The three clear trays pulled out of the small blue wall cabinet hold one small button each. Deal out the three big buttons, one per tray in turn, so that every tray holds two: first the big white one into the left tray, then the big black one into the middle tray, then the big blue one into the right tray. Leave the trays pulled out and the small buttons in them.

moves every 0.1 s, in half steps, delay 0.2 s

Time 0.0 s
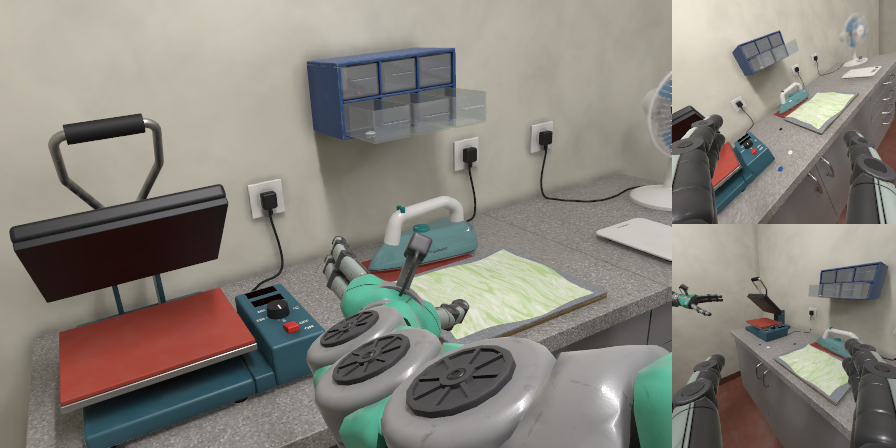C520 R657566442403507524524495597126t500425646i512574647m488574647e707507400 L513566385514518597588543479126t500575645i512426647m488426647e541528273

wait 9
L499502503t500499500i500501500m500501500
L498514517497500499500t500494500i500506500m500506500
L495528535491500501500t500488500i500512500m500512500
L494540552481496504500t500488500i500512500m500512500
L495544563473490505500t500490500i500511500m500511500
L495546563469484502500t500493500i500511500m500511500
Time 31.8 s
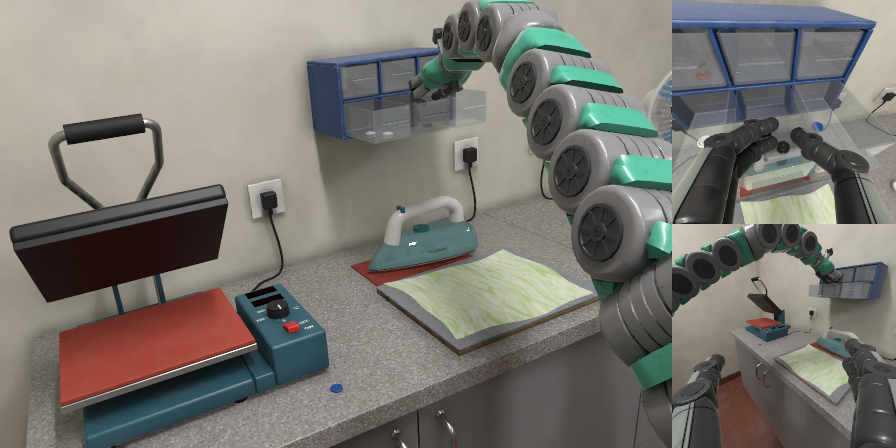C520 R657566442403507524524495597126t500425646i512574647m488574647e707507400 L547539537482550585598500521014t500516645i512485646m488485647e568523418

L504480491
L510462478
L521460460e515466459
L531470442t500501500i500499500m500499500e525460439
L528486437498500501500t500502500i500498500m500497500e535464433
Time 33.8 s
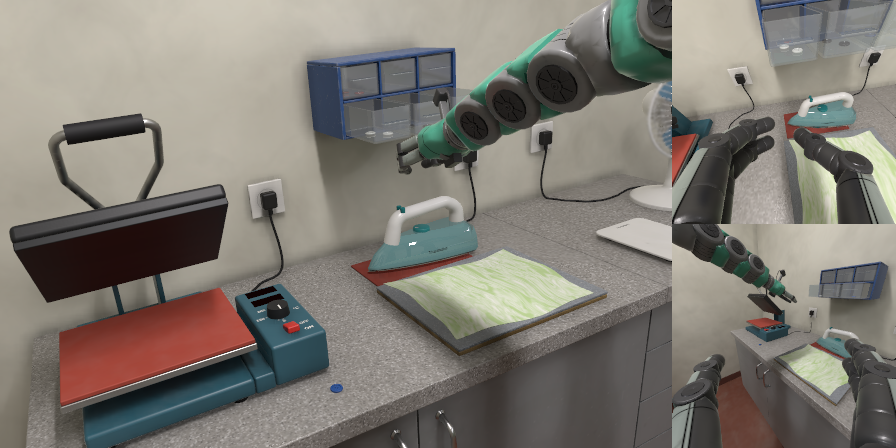C520 R657566442403507524524495597126t500425646i512574647m488574647e707507400 L530563481465549580594516531020t500519646i512482647m488482647e581503374

L444566440491492508500
L444570440483492503500
L444562445478494499500
L449552453473496493500
L458544460467496487500
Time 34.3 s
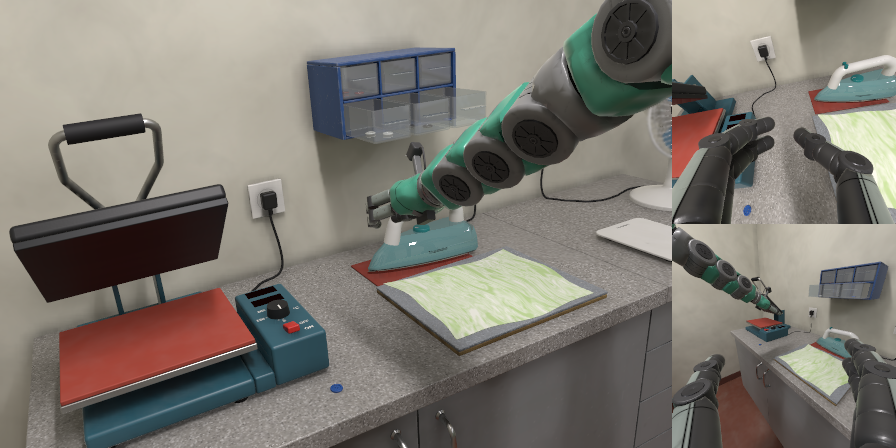C520 R657566442403507524524495597126t500425646i512574647m488574647e707507400 L514581464458555572591524535020t500519646i512482647m488482647e569506368

L460540463466496485500
L462540462465498484500
L463538464467498483500
L461540465467498483500
L462544467467498480500
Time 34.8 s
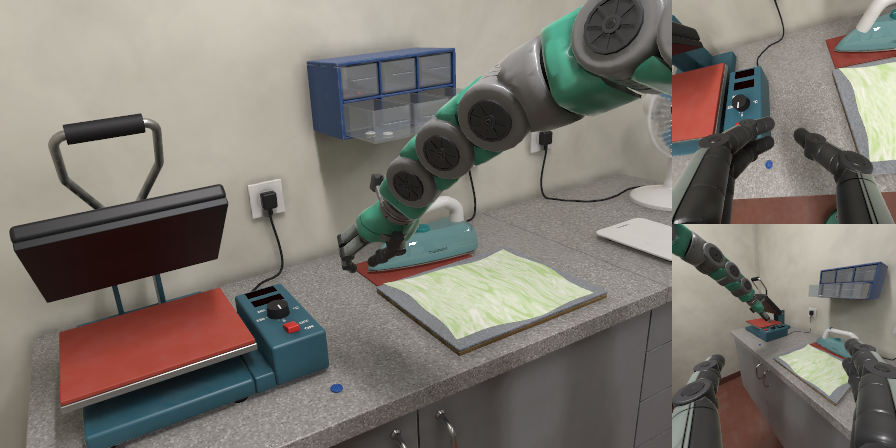C520 R657566442403507524524495597126t500425646i512574647m488574647e707507400 L504593452466580549593521530020t500519646i512482647m488482647e567508378

L465548467469500479500
L467548471469500479500
L469554472469500479500
L472556477471500478500
L475562482472500477500
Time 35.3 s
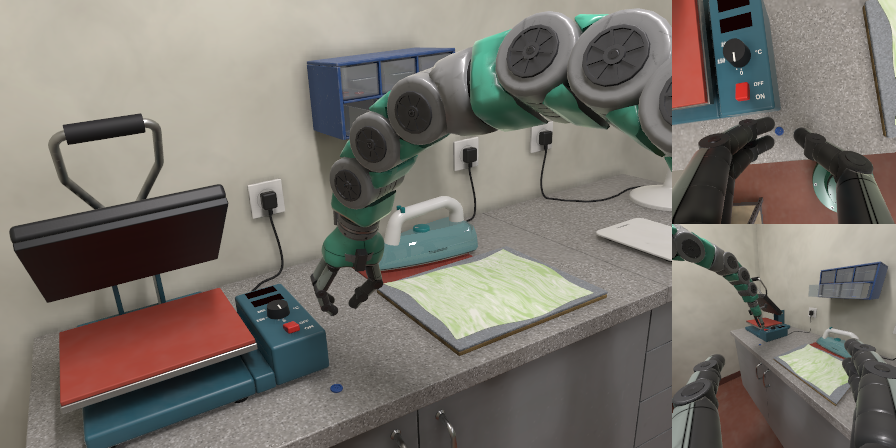C520 R657566442403507524524495597126t500425646i512574647m488574647e707507400 L495607443482596522596512526020t500519646i512482647m488482647e551516388

L480568486476500479500
L486574488480500482500
L492564495488500488500
L496556498494500494500
L498542501
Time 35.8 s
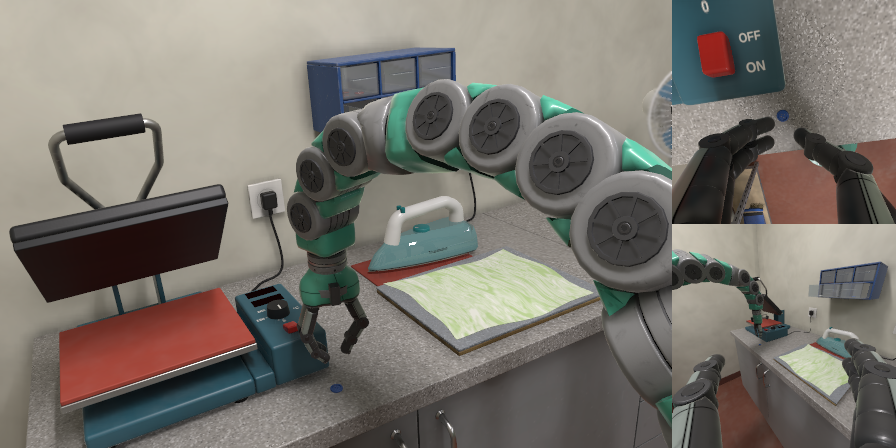C520 R657566442403507524524495597126t500425646i512574647m488574647e707507400 L490625439499600501597501525020t500519646i512482647m488482647e531530396

L498532501
L500516500
hold
L502500499
hold
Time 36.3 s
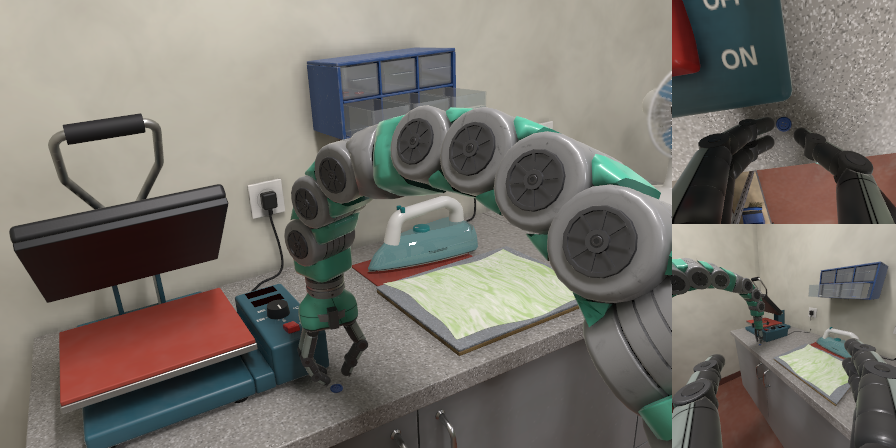C520 R657566442403507524524495597126t500425646i512574647m488574647e707507400 L490632439500600500597500525020t500519646i512482647m488482647e530534397

hold
L500502500
L500512500
L500522500497500499500
L498522501
L498518501
L500512500
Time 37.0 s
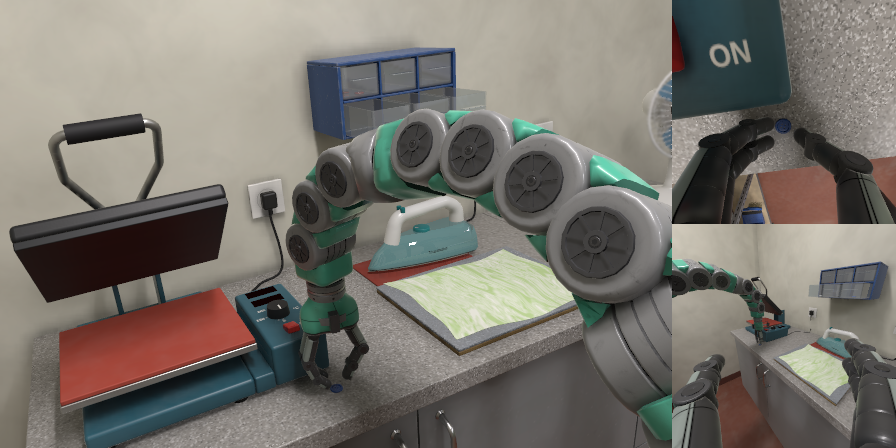C520 R657566442403507524524495597126t500425646i512574647m488574647e707507400 L490635439500600499597500525020t500519646i512482647m488482647e529537399

L500508500
hold
L500504500t500497500i500503500m500503500
Lt500495500i500505500m500505500
hold
Lt500495500i500505500m500505500
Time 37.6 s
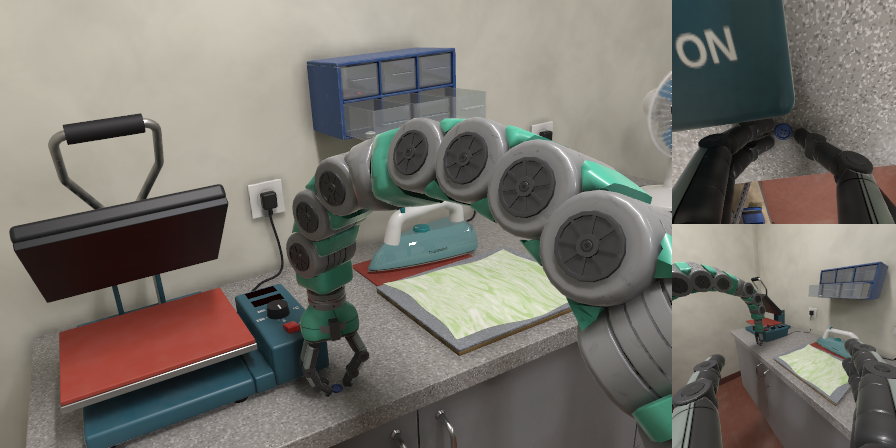C520 R657566442403507524524495597126t500425646i512574647m488574647e707507400 L490637439500600499597500525019t500519646i512483646m488483647e529537399

Lt500495500i500505500m500505500
Lt500495500i500505500m500505500
Lt500494500i500505500m500505500
Lt500499500i500505500m500506500
Lt500500499i500501499m500506499
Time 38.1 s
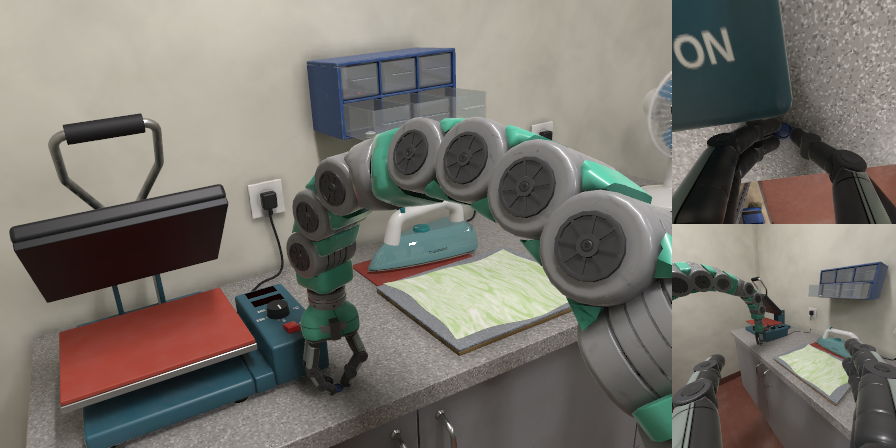C520 R657566442403507524524495597126t500425646i512574647m488574647e707507400 L491637439501600499597499525008t500514646i512490647m488489647e528537399

Lt500493497i500504498m500504498
Lt500488495i500507497m500507496
Lt500484493i500509496m500510495
Lt500488495i500509496
hold
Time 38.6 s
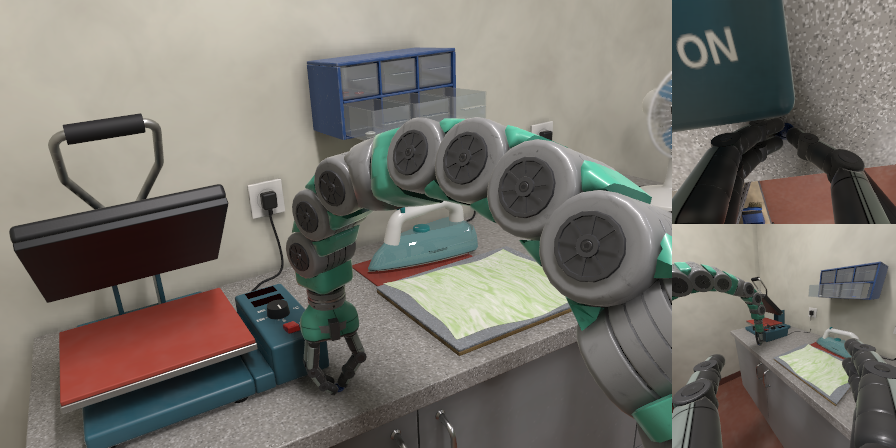C520 R657566442403507524524495597126t500425646i512574647m488574647e707507400 L490637439500600499597500525002t500511645i512492646m488492647e528537399

hold
L500488500t500490496i500508497m500508496
L499468498501500502500t500492497i500506497m500507497
L499442498508500505500t500493497i500505498m500506497
L502424499513500511500m500505498
L504424500519500517500t500494497i500504498
L504428502527502521500t500494498m500504498
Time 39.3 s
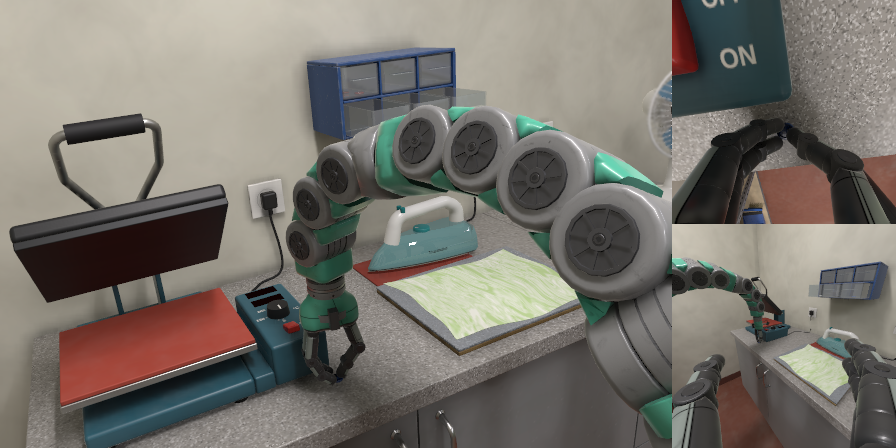C520 R657566442403507524524495597126t500425646i512574647m488574647e707507400 L490630439499600502597501525002t500511645i512492646m488492646e531532397

L505436501529502522500
L509436504529502522500t500495498i500503499
L515440510529502522500
L519446512529502522500
L524446516529502522500
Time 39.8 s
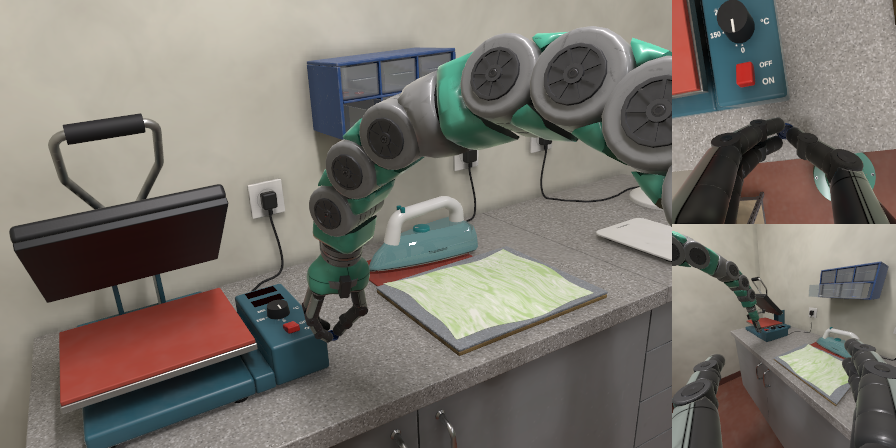C520 R657566442403507524524495597126t500425646i512574647m488574647e707507400 L491611440480594527596513525002t500511645i512493646m488491646e548516385

L527450521529502522500
L530454527531504521500
L533462529533504520500
L537466532533504520500
L540470532532504518500
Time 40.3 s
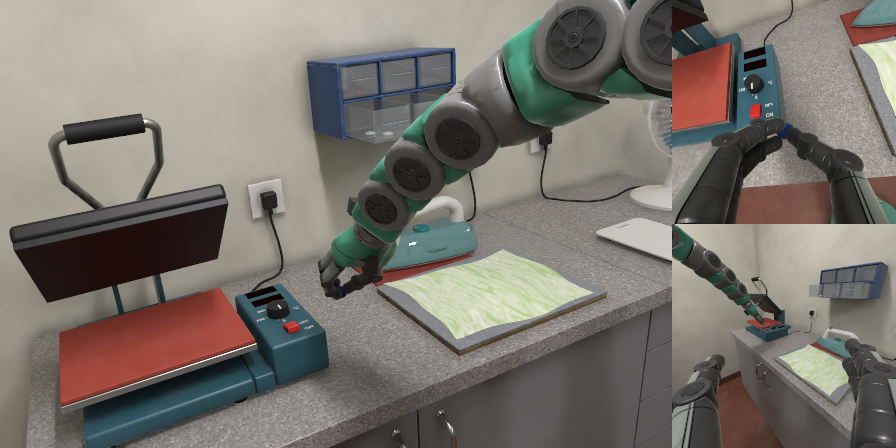C520 R657566442403507524524495597126t500425646i512574647m488574647e707507400 L498595447463575555592525529002t500511645i512493646m488491646e560508368

L539470535533504517500
L543472537533504517500
L551466547531506514500e465530476
L561458557527508510500e480524493
L564448562516510504500
